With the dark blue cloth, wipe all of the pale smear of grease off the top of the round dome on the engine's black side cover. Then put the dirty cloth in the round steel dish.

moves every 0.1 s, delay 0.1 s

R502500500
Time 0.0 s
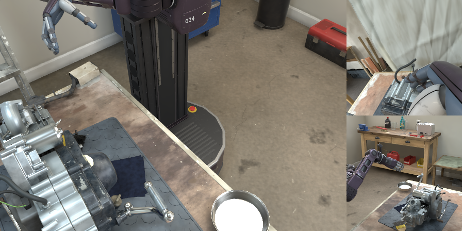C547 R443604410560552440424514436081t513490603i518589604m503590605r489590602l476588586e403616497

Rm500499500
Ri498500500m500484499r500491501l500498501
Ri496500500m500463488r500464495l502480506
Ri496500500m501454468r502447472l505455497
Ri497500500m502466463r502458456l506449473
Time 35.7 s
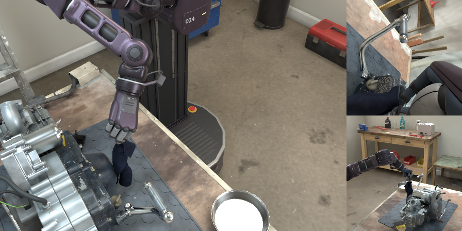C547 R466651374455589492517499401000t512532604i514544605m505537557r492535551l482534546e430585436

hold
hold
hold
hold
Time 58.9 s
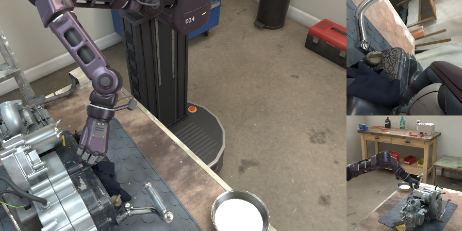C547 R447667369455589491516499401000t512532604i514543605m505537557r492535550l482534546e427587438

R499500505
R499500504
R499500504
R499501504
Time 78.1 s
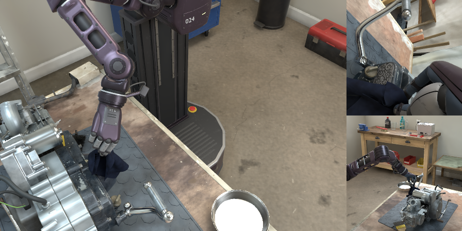C547 R453659369455589492516500401000t512536604i513549605m506537557r492535550l482534546e431581438

R488518493t501505498m500500499
R495517499t501504499i500496499
R500515504i500496499
R501511507m499500501
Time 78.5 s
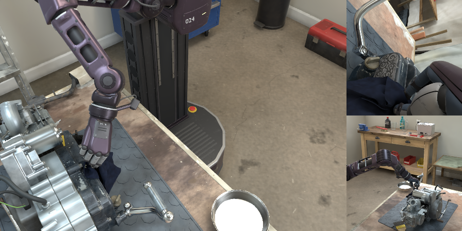C547 R449666368455589492516499401000t512536604i513549605m506537556r492535550l482534546e429586436

R499507507
R497502506
R497500506
R497499505i501495499
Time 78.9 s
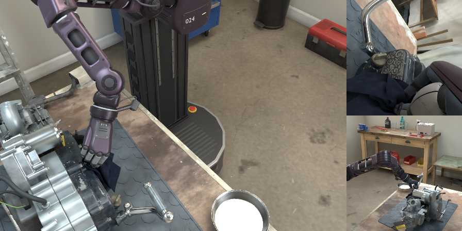C547 R448668370455589492516499401000t512536604i513549606m505537557r492535550l482534546e428586436

R497498505
R498499504t501505499
R499499504
R499499503
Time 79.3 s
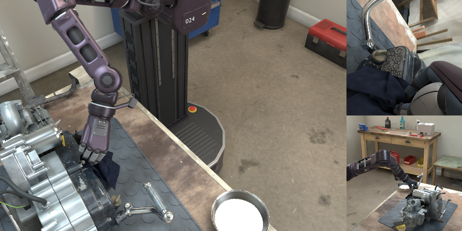C547 R447668372455589492516499401000t512536605i514549606m505537557r492535550l482534546e428585438

R499499503t501506498i501494498
R498499503
R498499503
R499499503
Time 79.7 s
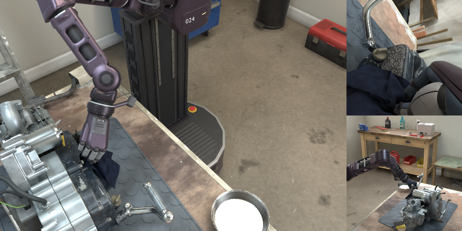C547 R446667373455589492516499401000t512536605i514549606m505537557r492535550l482534546e428584439

R499500503
R499500504
R499500504
R499500503
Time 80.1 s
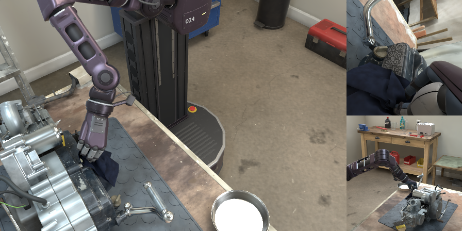C547 R446667374455589492516499401000t512536605i514549606m505537557r492535550l482534546e427584439

R499500503
R499500503
R499500503
R499500503
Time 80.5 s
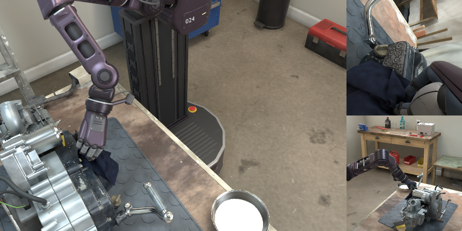C547 R445668375455589492516499401000t512536605i514549606m505537557r492535550l482534546e427583440

R499500503
R499500503
R499501503
R499501504
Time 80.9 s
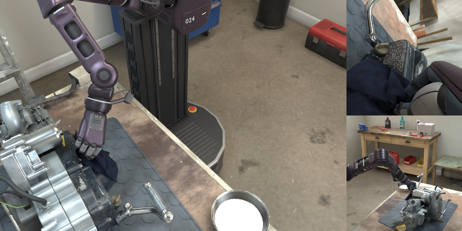C547 R444668376455589492516499401000t512536605i514549606m505537557r492535550l482534546e427583441

R499501504
R499501504
R499501503
R499501502
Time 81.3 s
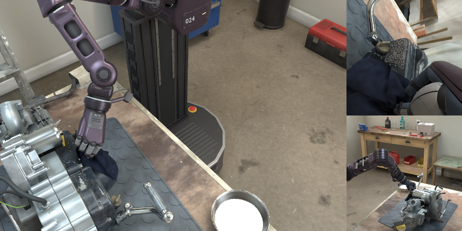C547 R444668377455589492516499401000t512536605i514549606m505537557r492535550l482534546e426583442

hold
hold
hold
R502500502
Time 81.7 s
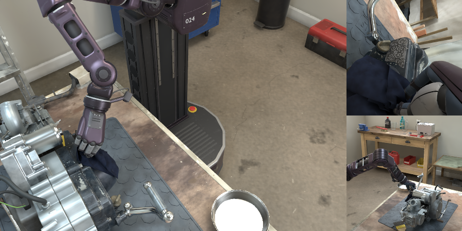C547 R444668378455589492516499401000t512536605i514549606m505537557r492535550l482534546e426583442

R504499504t501507498i501493498
R505496504m500500499
R506491504500501500500t501506498i500494498
R508485503
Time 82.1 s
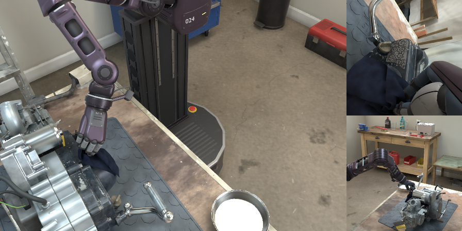C547 R445667379455589492516499401000t512537605i514549606m505537556r492535550l482534546e427582442

R511481503m500500501
R516480502
R521482501
R529482499e515489494
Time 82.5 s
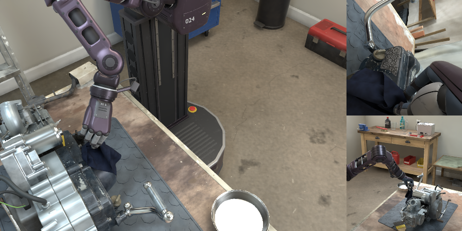C547 R452659380455589492515499401000t512536605i513549606m505537557r492535550l482534546e430577443

R535482497
R539482497
R538483497
R532485498
